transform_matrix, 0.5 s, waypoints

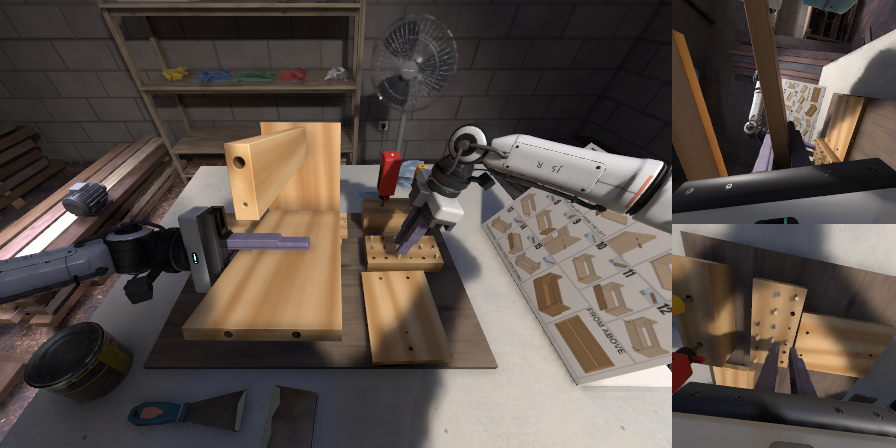R 550 -151 94, 1 28 -96, -100 -4 -2, 18. L 412 52 231, -1 -100 0, -35 0 -94, 15. Base. Head 0 43. Camera 154 0 528, 73 0 -68, 0 -100 0
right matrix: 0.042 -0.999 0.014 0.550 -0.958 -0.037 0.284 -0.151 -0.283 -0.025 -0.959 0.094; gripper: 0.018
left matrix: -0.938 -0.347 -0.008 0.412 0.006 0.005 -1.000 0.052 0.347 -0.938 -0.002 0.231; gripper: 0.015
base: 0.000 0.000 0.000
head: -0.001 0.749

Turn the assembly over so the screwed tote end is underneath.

right matrix: 0.005 -1.000 0.000 0.548 -0.952 -0.005 0.306 -0.152 -0.306 -0.002 -0.952 0.093
left matrix: -0.525 -0.851 -0.005 0.380 0.006 0.002 -1.000 0.044 0.851 -0.525 0.004 0.231; gripper: 0.000
head: 0.002 0.749
